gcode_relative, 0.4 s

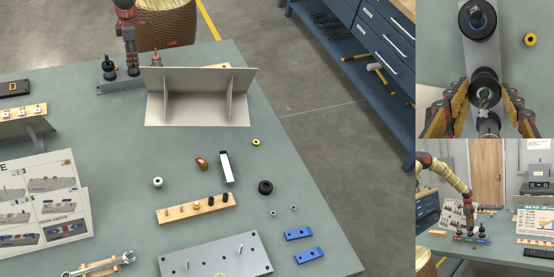R 503 -266 124, 0 0 -100, -99 11 0, 48. Base. Camera 1791 -471 1146, -59 26 -76, 36 93 4

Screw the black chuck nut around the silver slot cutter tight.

G91 G1 X0.3 Y0.1 Z0.7 A0.3 B-0.3 C-48.7 S36.4
